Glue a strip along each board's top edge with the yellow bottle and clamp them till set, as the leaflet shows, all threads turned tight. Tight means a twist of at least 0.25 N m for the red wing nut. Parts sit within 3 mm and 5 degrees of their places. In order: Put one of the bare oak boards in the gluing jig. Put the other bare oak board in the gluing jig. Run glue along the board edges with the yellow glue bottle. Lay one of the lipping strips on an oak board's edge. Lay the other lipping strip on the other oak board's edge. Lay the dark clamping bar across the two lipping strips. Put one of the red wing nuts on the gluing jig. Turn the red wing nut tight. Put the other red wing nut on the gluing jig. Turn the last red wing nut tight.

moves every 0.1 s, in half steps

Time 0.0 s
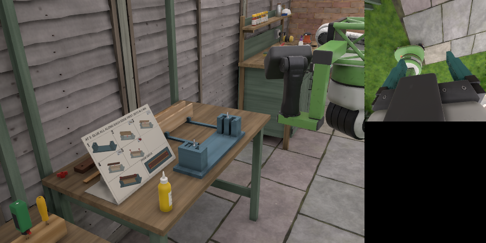C524 R633609558500600500559500581094e695564499

hold
B501499500
B503495500
B505491501
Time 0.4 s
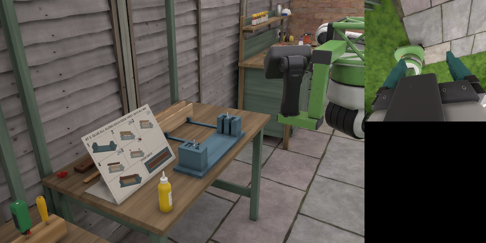C524 R633609559500600500559500581094e695564501

B508486502
B511482502
B513477502
B515472502
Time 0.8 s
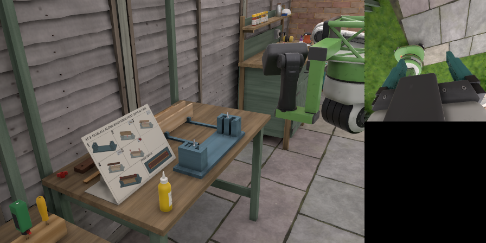C524 R633609569500600500558500581094e696564510

B518469503
B521465503
B523460503
B525456504
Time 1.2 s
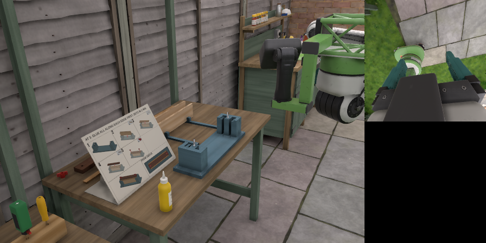C524 R634609587500600500558500582094e697564527

B527454504
B529451504
B531447505
B532445505
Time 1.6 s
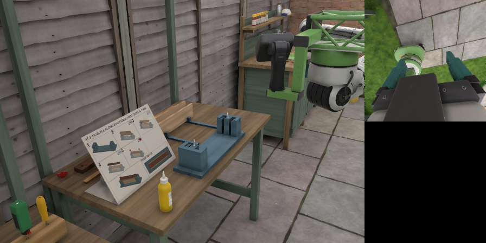C524 R634609612500600500557500582094e698564553

B533443505
B534441505
B535439505
B536438506
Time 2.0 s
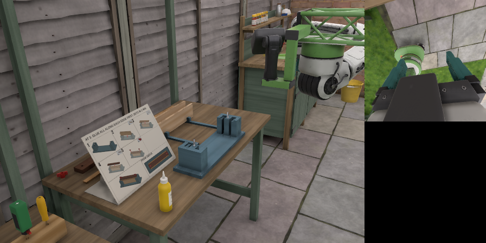C524 R634609642500600500555500583094e699564582

B537437506
B537436505
B537436506
B537437506
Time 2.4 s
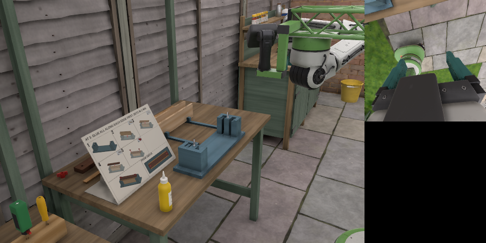C524 R633609669500600500554500584094e699564615

B537437505
B537437505
B536439506
B534441506
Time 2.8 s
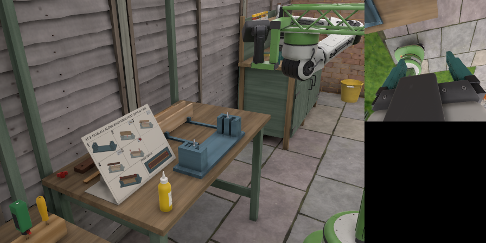C524 R632609700500600500553500585094e699564647

B533442505
B533444505
B531447505
B529450504
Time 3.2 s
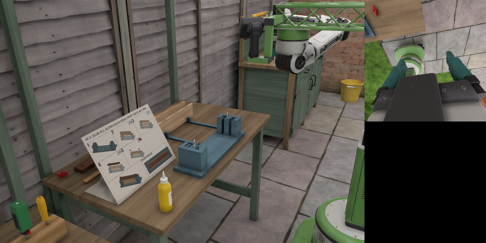C524 R630609730500600500551500586094e698564675

B527453504
B526456504
B524459503
B521463503
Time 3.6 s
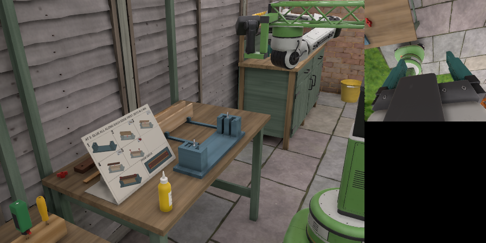C524 R629609749500600500550500586094e697564698

B519468503
B516472503
B514476502
B511480502
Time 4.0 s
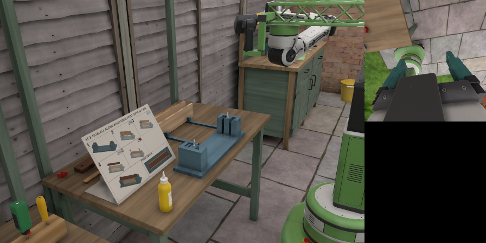C524 R628609765500600500550500587094e696564713

B509485501
B506489501
B503494501
hold
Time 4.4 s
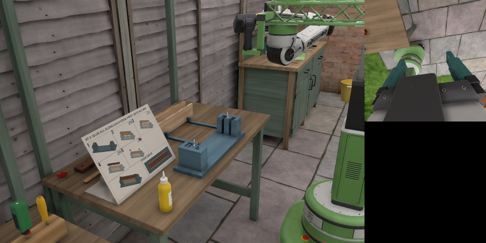C524 R628609769500600500549500587094e696564718

hold
hold
hold
hold
R477504487500494500468
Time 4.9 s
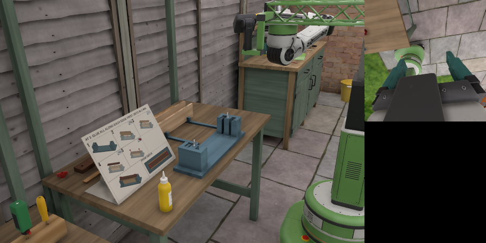C524 R628609769500600500549500587094e696564718

R451510470500486500500
R421518454500478500500
R405522441500472500500e460494545
R391524436500468500500e448492556
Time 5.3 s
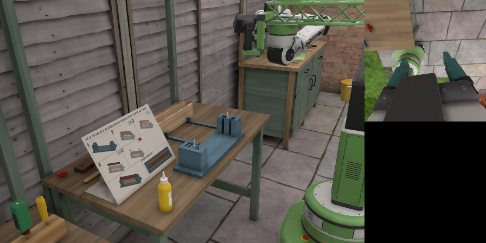C524 R616612762500600500539500592081e691564725

R390524433500468500500e436492562
R390526433500468502500e425496565
R390526431500468502500e413498567
R390524433498468500500e401496568
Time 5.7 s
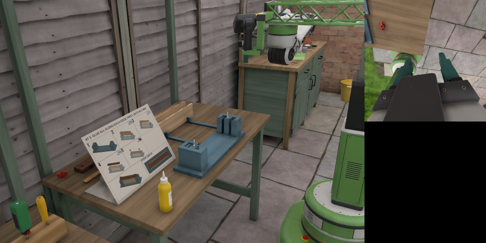C524 R592618748500600500516499599062e675563739

R388524433498466500500e385498566
R388524433500466502500e380502559
R390524433500468502500e373504550
R390526433500468502500e366504539
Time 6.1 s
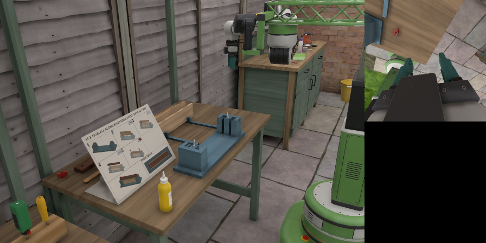C524 R566624732501600500489500599062e649562752

R388526433500468502500e359510530
R390524433500468502500e357512518
R390524433500468500500
R390524433500468500500
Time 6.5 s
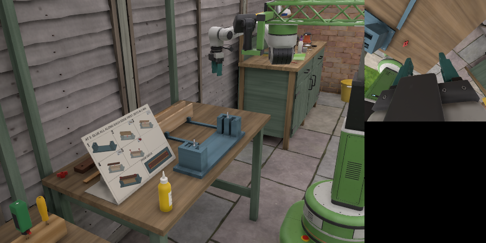C524 R545628720500600500469500595062e619564756

R388524433500468502500
R388524433500468502500e368522475
R389524435500468502500e375522466
R389524435500468502500e379526456
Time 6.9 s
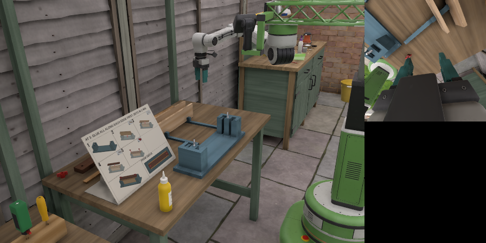C524 R519634704501600500445501583062e590569751

R387524435500468502500e384530449
R387526435500468502500e387530439
R389524435500468502500e394530432
R391524436500468502500e401530425
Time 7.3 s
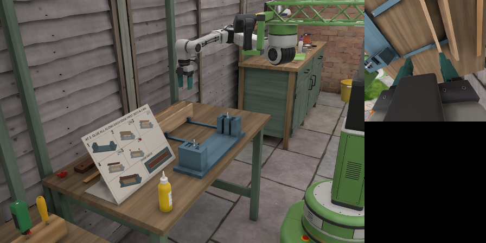C524 R495640690501600500427501568062e566575739

R395522440500470502500e409526420
R415520453502476502500e432518431
R440512468502482502500
R470506486
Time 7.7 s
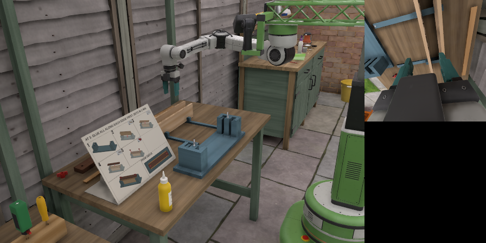C524 R479644679501600500416500555062e550580724

hold
hold
R500498502
R498498498
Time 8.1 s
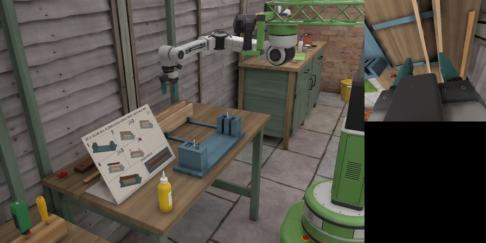C524 R476644678500600500415500553062e549580723

R492498481
R484498464498498500500
R482496453
R483496458
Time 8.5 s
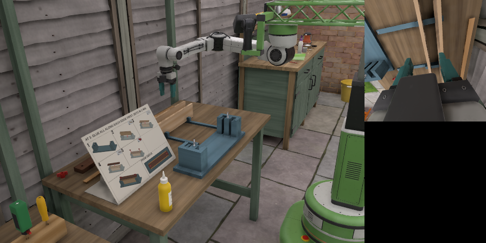C524 R473644672500600500415500552062e546581719

R489498472
hold
hold
hold
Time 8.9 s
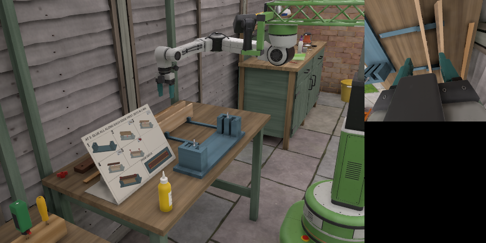C524 R472644669500600500415500552062e544581716

R509520511500500500472
R517546524e517516526
R525570540e523528537
R528582546e525540540
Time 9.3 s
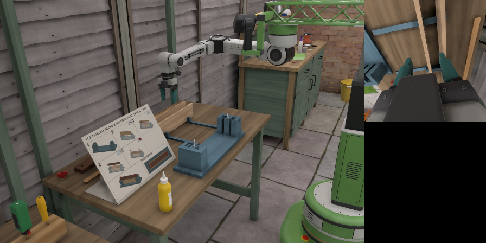C524 R476654675500600500415500552058e547585720

R530592548500498500500
R527592544
R519586529e518546518
R510576515e507538505
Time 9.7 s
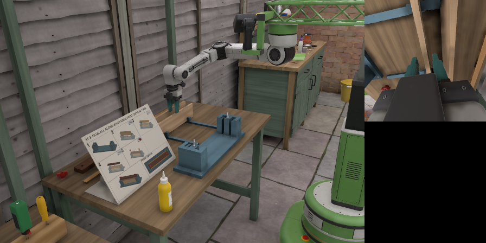C524 R480671682500600499414500551034e552595727

R505560507e502532498
R502544502e499522496
R500522498e497510496
Re498506498
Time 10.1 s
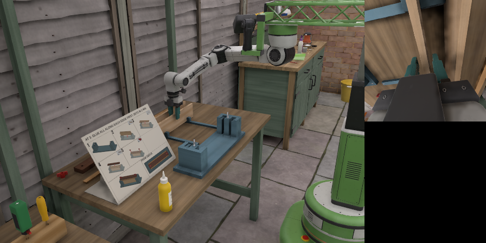C524 R481681683500600500414500551034e552600726

hold
hold
R500500502502500500466
hold
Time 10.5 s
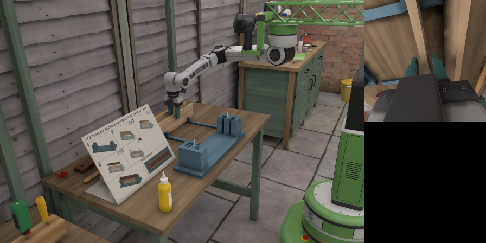C524 R481681683500600500414500551034e552600726

hold
hold
hold
hold
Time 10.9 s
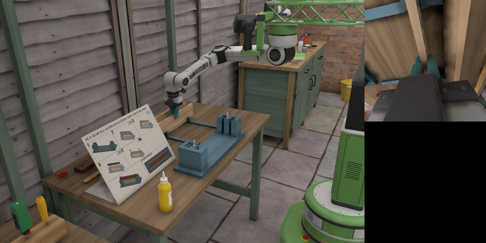C524 R481681683500600501414500551013e552600726

hold
hold
R500496498
R500474498
R504444499
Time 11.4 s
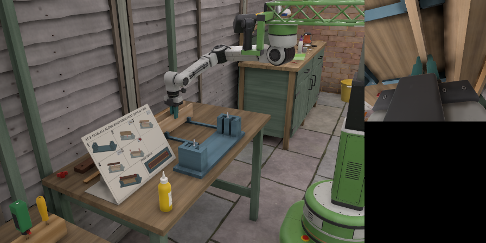C524 R481681683500600500414500551012e552600726

R518414488e508450515
R538400473498500500500e515438522
R562410458
R584428446
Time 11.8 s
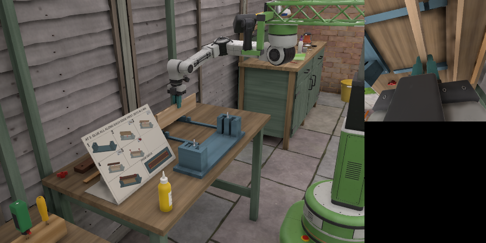C524 R486663679500600500414499552012e555589731

R590436439e518456516
R593438437e517452512
R593438437e511454505
R588440441
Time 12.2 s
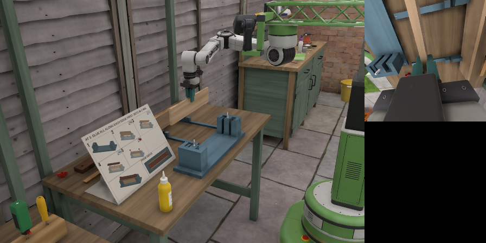C524 R507649665500600500414500552012e559580733

R571450451
R553466464
R529482481
R511492493500500500500
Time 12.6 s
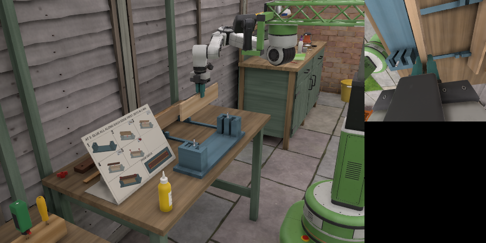C524 R519641657500600500414500551012e559575733

hold
hold
R503500476
R508502451
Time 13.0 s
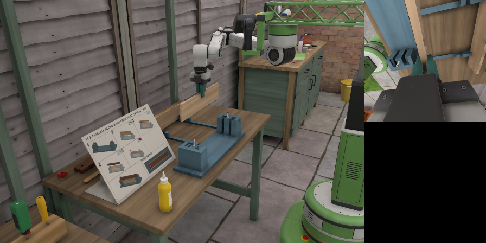C524 R519641657500600500414500552012e558575732

R514504419e452496448
R519504402e442498430
R520506390e438500415
R520510388e441506410
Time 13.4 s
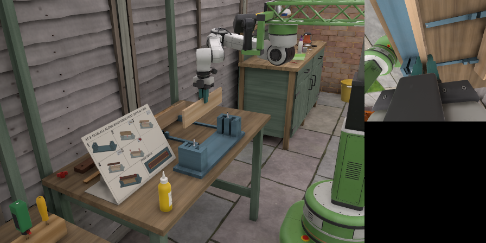C524 R522643636500600501414500552012e546575718

R519520396e448516415
R518534410e458522422
R511544445
R505544478
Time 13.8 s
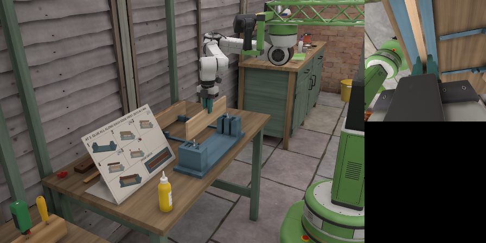C524 R525649618500600500414500552012e537579702

R502528498
hold
R500498500
hold
